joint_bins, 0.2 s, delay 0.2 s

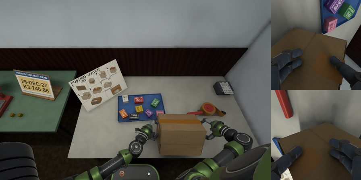R joints 60 -6 97 60 -84 114, 377 -438 179, 27 33 -90, -94 -11 -32, 55, tips 0 -37 145, 12 35 146, -12 36 147. L joints -55 -15 94 -89 -23 -62, 380 -137 174, 40 -57 -71, 81 -13 57, 55, tips 0 36 146, 12 -35 147, -12 -36 147. Torso joints 784. Base. Head 0 55. Camera 104 -2 1019, 57 0 -82, 0 -100 0

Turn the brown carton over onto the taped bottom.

113 140 117 103 123 151 112 128 128 128 128 128 128 128 128 128 141 136 127 219 117 53 115 128 129 128 128 128 128 128 128 128 128 128 128 128 128 128
